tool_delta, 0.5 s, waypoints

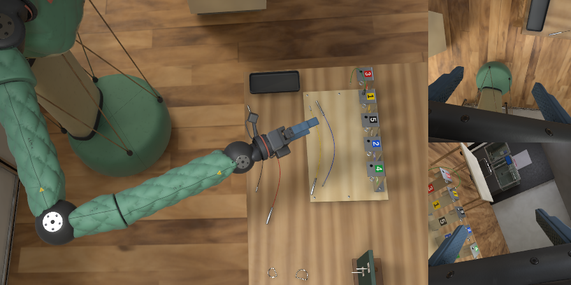R 109 1325 518, 91 5 40, 13 -98 -17, 110. L -138 1297 1000, 0 100 0, -12 0 -99, 110. Camera 1694, -10 93 34, 99 11 0

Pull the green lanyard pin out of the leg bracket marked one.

R524438604525479568500 L500500500500500500500
